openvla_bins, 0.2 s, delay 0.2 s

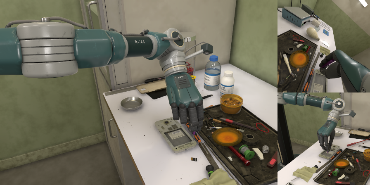R 141 85 610, 16 91 38, 15 36 -92, 0, tips 15 41 124, 24 55 126, 6 53 125, -10 41 62, -21 40 56. Camera 447, -8 -87 -49

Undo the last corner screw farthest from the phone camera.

127 128 128 128 121 125 1 128 128 128 128 128 128 128 128 128 128 128 128 128 128 128
